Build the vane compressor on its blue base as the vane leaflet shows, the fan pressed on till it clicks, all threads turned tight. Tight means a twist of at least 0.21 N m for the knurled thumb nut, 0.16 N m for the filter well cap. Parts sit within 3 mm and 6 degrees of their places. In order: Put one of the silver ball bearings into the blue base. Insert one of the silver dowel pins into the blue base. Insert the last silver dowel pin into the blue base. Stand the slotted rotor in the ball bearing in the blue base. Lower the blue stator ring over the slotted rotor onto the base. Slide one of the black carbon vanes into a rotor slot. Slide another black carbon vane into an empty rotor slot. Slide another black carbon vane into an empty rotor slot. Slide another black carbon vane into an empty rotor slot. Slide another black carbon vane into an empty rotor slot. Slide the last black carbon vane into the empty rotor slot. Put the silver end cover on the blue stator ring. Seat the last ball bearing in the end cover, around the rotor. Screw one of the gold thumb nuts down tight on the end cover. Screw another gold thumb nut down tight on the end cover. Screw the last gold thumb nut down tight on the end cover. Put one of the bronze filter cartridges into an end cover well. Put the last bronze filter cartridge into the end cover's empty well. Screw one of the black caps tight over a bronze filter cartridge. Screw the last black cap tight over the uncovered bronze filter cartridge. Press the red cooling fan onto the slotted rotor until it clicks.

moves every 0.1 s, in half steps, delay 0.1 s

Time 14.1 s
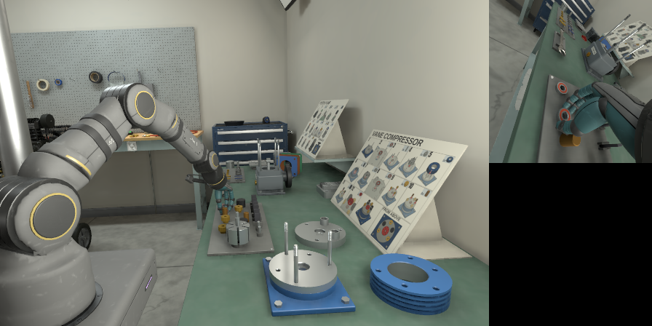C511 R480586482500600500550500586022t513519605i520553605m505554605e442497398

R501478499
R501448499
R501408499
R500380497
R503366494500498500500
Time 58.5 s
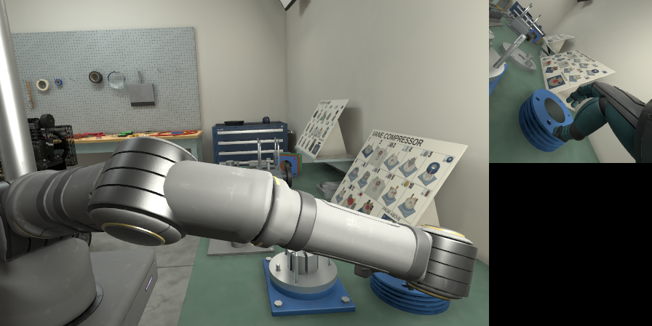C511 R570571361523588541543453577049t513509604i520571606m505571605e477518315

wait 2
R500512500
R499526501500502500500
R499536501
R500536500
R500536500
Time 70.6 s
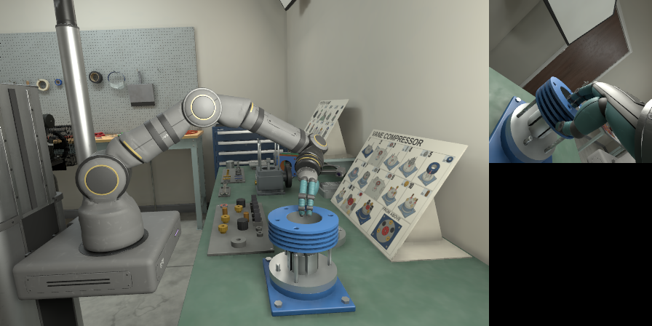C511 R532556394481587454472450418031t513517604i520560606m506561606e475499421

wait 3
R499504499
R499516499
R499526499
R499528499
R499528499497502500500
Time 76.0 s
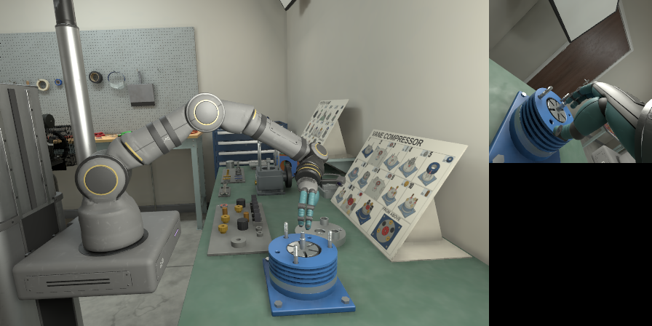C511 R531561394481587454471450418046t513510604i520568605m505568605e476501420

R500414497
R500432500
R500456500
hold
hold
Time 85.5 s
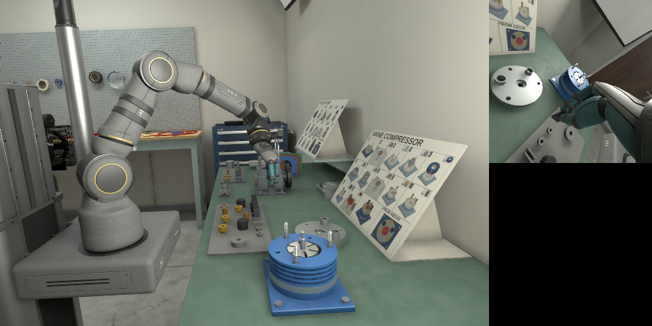C511 R519551440500600500525500403000t513532605i521545605m506546606e448477424

R596484393499440499500
R596492393500440497500
R595496389499438499500
R589498386500436497500
R578500378500430497500
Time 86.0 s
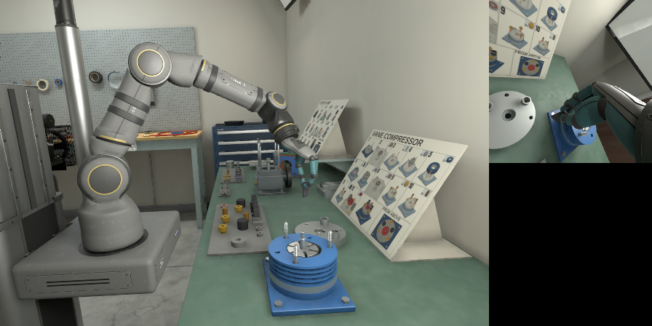C511 R539547418500600499563499422000t513532605i521545605m506546606e449475416

R562502374500426497500
R525502372500422497500
R487500374501424496500
R442498387500432494500
R408498405500440494500
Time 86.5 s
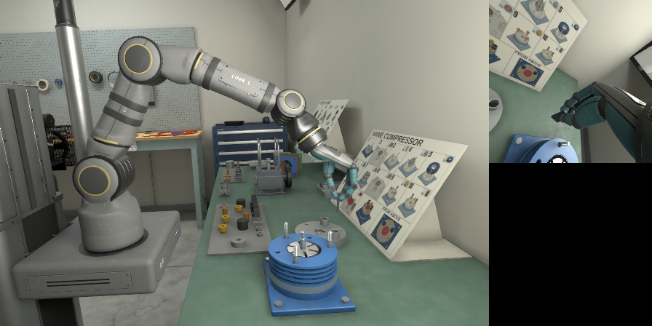C511 R549548393501600499593499464000t513532605i521545605m506546606e449474403

R393512423498450496500
R395528439500456497500
R424550458501470499500
R454560476503482500500
R481550491501492501500m499496498
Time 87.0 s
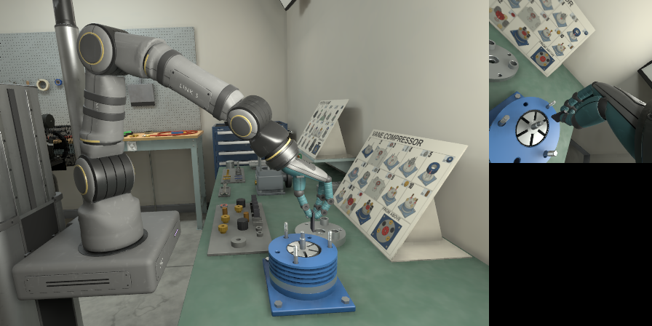C511 R531550378504600499600496497000t513532605i521545605m506546606e435470396

R493530496
hold
hold
hold
hold
hold
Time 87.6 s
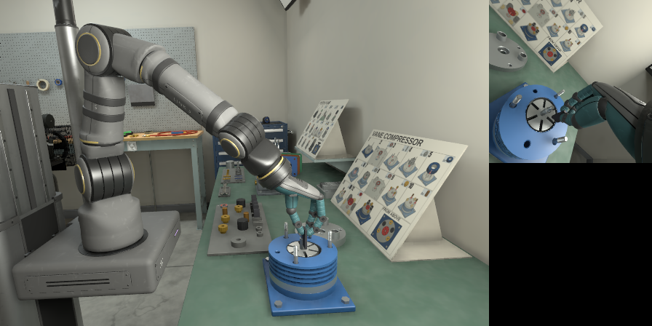C511 R527558376504600500600496503000t513532605i521545605m505545605e436471394

R503500500
hold
R503500500
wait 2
R501506501499500501500
R503512500499502504500
R504516501497502506500
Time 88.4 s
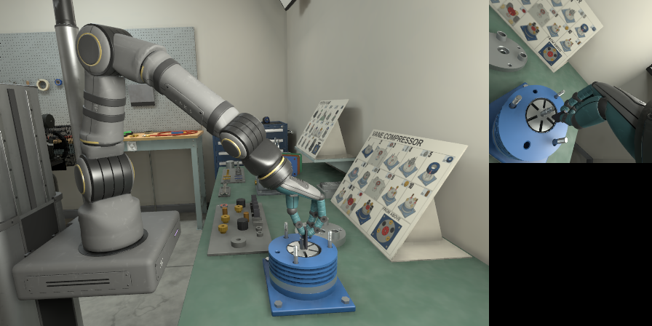C511 R527558376503600500600497503000t513532605i521545605m505545605e436471394

R504516501497502506500
R501514501
R501514501
R500514500
R500514500
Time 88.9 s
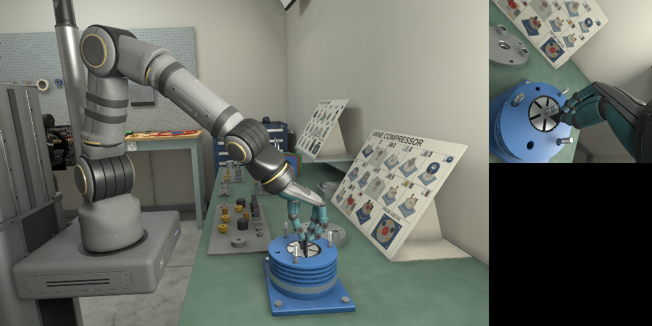C511 R528561376501600498600499502000t513532605i521545605m505545605e439471393

hold
hold
R501502499
hold
hold
hold
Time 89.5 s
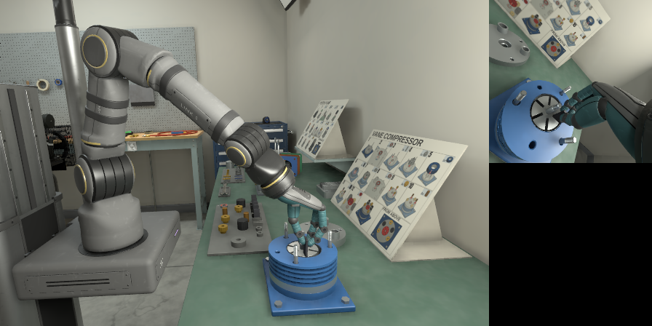C511 R528563376501600498600499502000t513532605i521545605m505545605e439472392

R501512499504500501500
R500522497509500503500
R500530497510502504500
R500528497509502503500
R501518499
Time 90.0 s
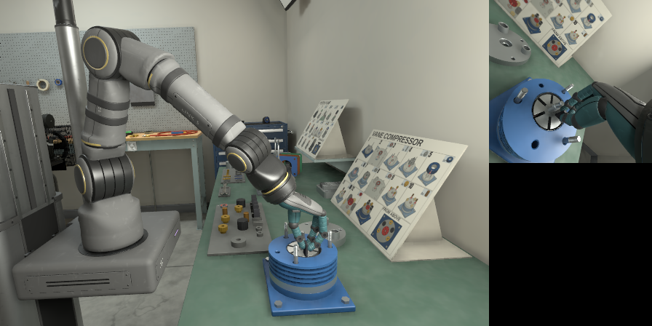C511 R528566376499600502600501502000t513532605i521545605m505545605e441473390

hold
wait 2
Rt501504499i499499500m500499500
Rt500501500i500501500m500500501
Rt500499500m500501500
Rt500498500i500502500m500502500
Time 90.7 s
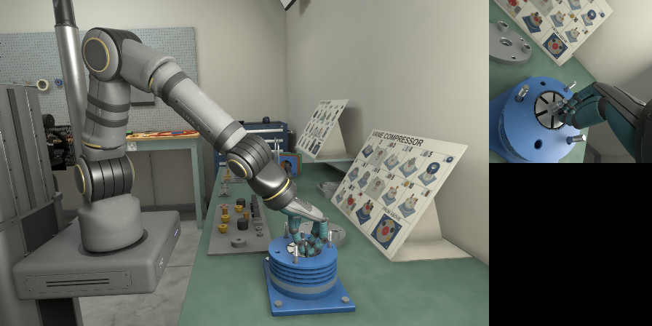C511 R528568376499600504600501501001t513531605i520545606m505545605e442474388

Rt500498500i500502500m500503500
Rt500497500i500503500m500504500
Rt500495500i500506500m500506500
Rt500494500
Rt500494500i501505500m500505500
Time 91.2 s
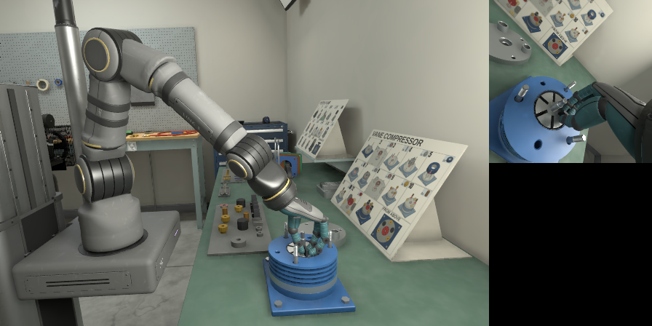C511 R528568376499600504600501501005t513530604i520547605m505548605e442474388

Rt500495500i501504500
Rt500496500
Rt500499500i500502500
Rt500504499i499499500m501500500
Rt500507499i499497500m500499500
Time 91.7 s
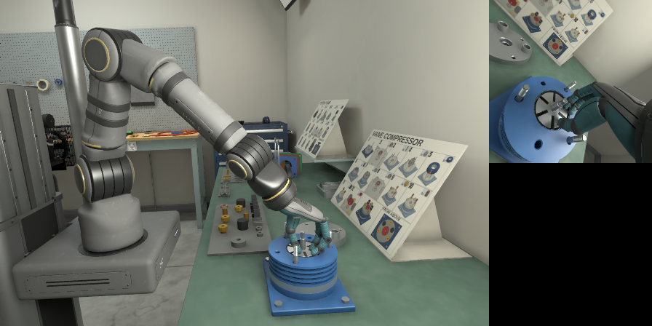C511 R528568376499600504600501501016t513524604i521553605m505552604e442474388

Rt500507499
hold
R500498500m500499500
R500476500t500502500m500499500
R503448503500498500500t500496502i500502501m500500501
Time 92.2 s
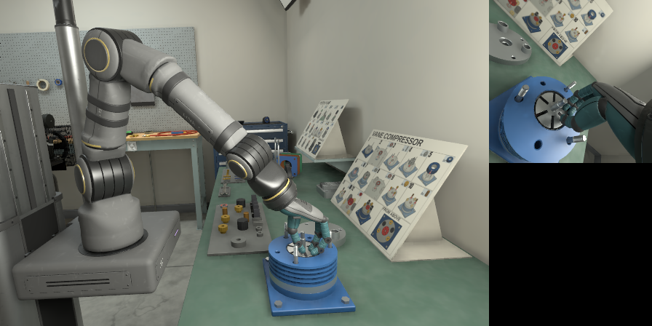C511 R528568376499600504600501501007t513531603i520550605m505551604e442474388

R517424519500490500500
R534416543500478500500t500495501i500503500m500502501
R555436569500464500500
R569464590499454499500
R573486606499448499500
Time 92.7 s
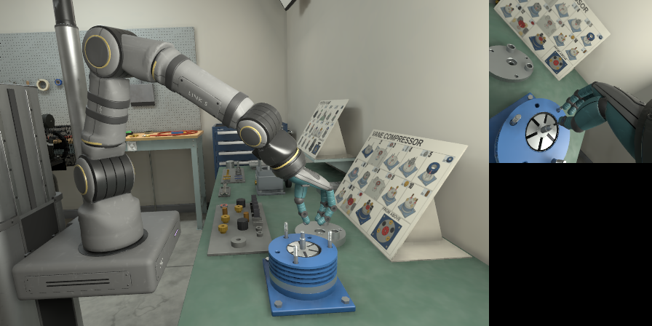C511 R533554383499600503599501514013t513527605i520553605m505552606e440472393

R569496616499444499500
R555498622499440499500
R541500625499436499500
R520500630500432497500
R499500632501430499500e538524495
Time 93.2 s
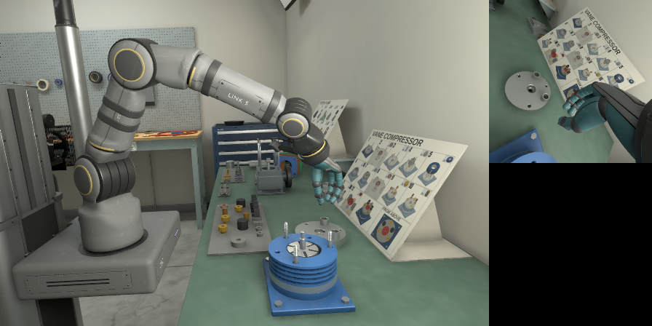C511 R545553405498600501587501549014t513526604i520553605m505553606e452477390

R472500628501432499500e524516498
R451498621501434499500
R429498612500438497500
R415500604501442499500
R406500596501446499500
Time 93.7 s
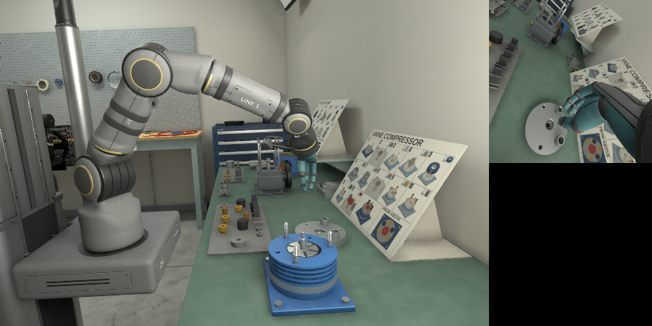C511 R538553433499600500550501586014t513526604i520553605m505553606e457480391

R402500592500448500500
R402498589500448500500
R400502587500450500500
R407520580500452500500
R418544571500458500500
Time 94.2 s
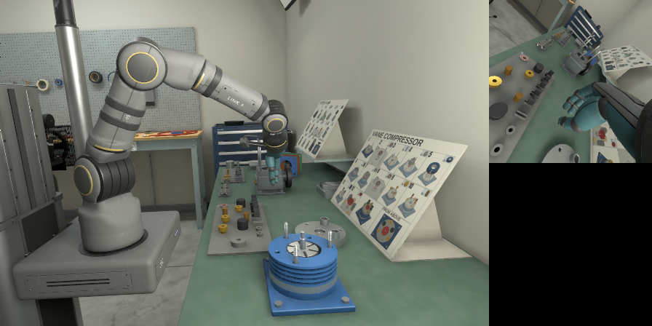C511 R517553453500600499515501599014t513526604i520553605m505553606e452477394

R440570551501470501500
R461586532501482501500
R482588513
R493576504500496500500
R499550501
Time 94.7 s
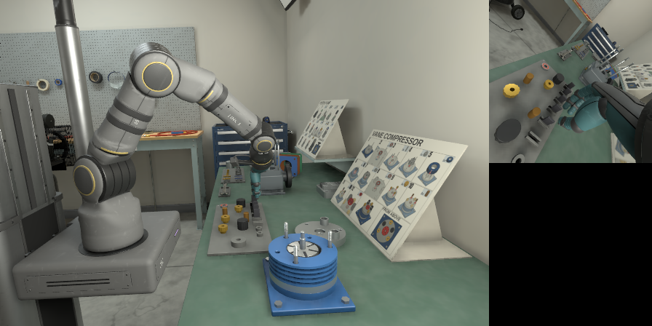C511 R507568462500600500497500600014t513526604i520553605m505553606e457480394

hold
R501508499
hold
hold
hold
hold
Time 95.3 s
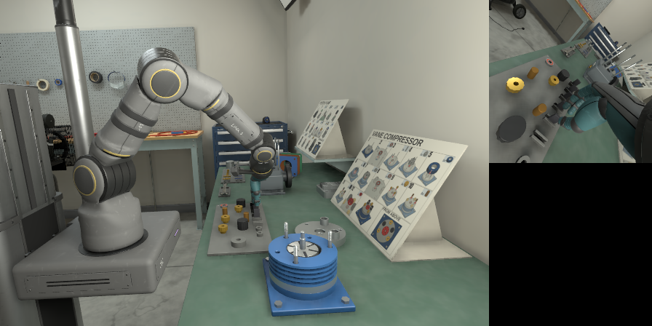C511 R507573462500600500497500600014t513526604i520553605m505553606e461483394

R499510499501498499500
R497522497501496499500
R497530497
R499530499
R500520500
hold
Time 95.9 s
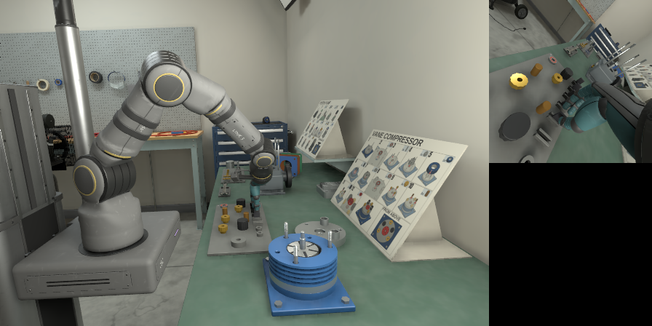C511 R507577461500600500495500600014t513526604i520553605m505553606e463485393

R501502499
hold
Rt500503500i500498500m500497500
Rt500505500i500496500m500494500
Rt500505500
Rt500505500i500496500m500494499
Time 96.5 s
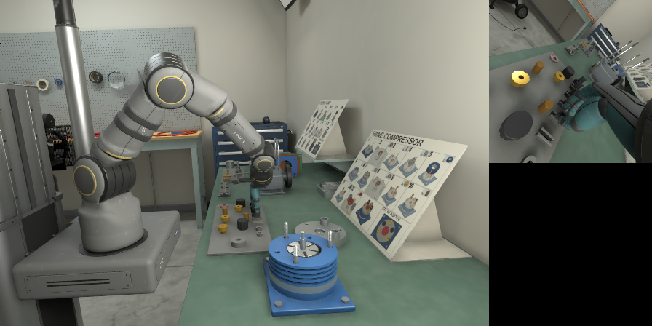C511 R507579461500600500495500600010t513528605i520551605m505551606e464486393

Rt500505500i500496500m500494499
Rt500505500i500496500m500495500
Rt499500500i500495500m501500500
Rt500500499i500495500m500501499
Rt500506498i500499499m500497498
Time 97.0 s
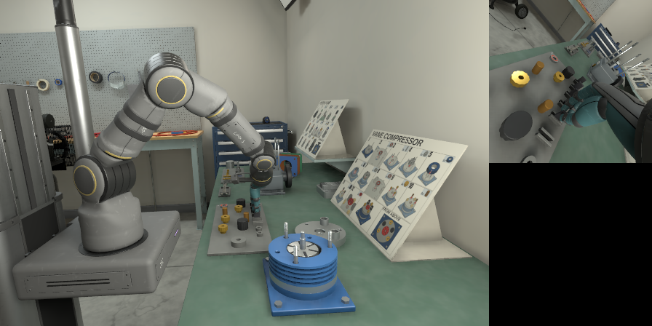C511 R507579461500600500495500600001t513532605i520546606m505545606e464485393

Rt501510497i499499499m499495498
hold
Ri499498499
hold
hold
R500476500
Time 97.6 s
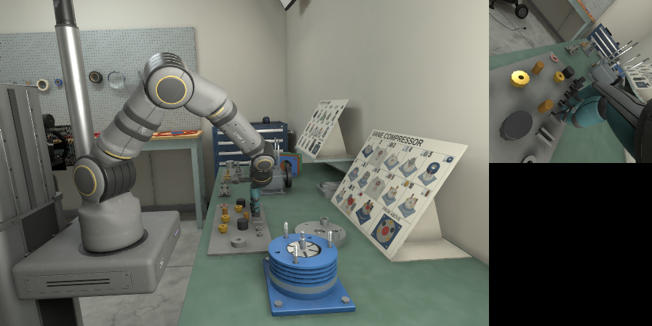C511 R507579461500600500495500600000t513533605i520546605m505545606e464485393

R501452499
R503416497
R506392494
R511378488501502501500
R521376478501504501500
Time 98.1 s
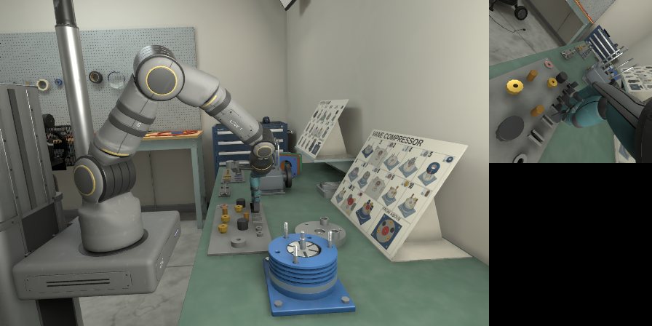C511 R507568461501600500495500600000t513533605i520547605m505545606e458481394

R539396459501510501500
R556422438501514501500
R564454412501520501500
R564478392501522501500
R552492378501524499500
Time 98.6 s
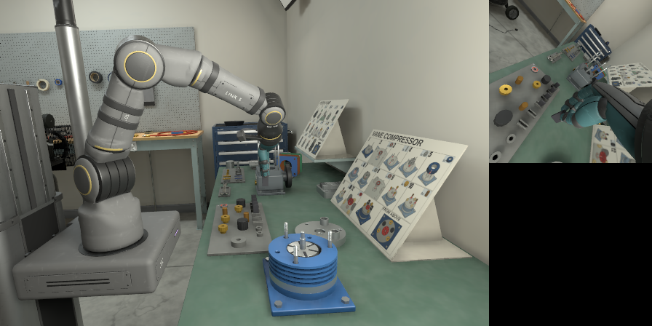C511 R514548454500600501501499600000t513533605i520547605m505545606e451476393

R544500373501524499500t500507498i499496499
R535500370501524499500
R528500369501524501500
R526500368501524501500
R522500366500524500500
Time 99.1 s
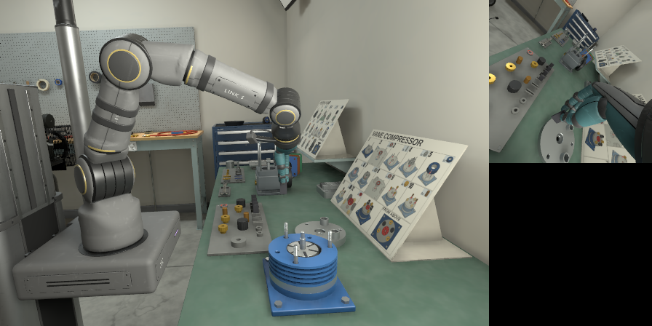C511 R524547427501600502520497598000t513533605i520546606m505545605e448477387

R522500366500524500500
R519500367500522500500
R521500368501522499500
R521502371501522499500
R518518379501522499500
